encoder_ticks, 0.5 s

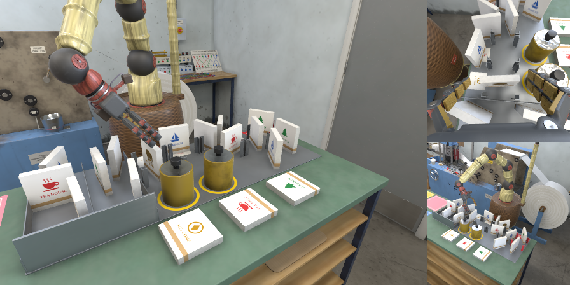R joints 33 14 35 89 29 71 33, 482 -141 152, -7 60 -80, 99 12 0, 132. Torso joints 248. Base. Camera 1180 -327 456, -76 48 -43, 53 85 1
2426,2203,2446,3060,2382,2851,2422,132,248,0,0,2048

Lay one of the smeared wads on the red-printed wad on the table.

2426,2215,2452,3056,2388,2839,2419,132,248,0,0,2048
